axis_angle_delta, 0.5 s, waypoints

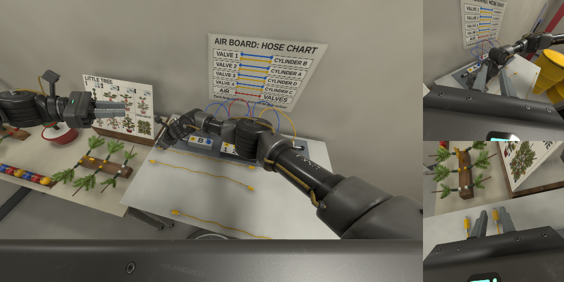R 569 267 52, 17 69 -71, 97 -25 0, 28. L 480 281 345, 33 -90 -29, -94 -34 1, 28. Base. Head 0 53. Camera 125 0 650, 61 0 -80, 0 -100 0

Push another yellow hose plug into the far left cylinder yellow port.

right position: 0.0 0.1 -3.7; rotation: -0.03 -0.11 0.99 0.8
left position: 0.0 0.1 0.1
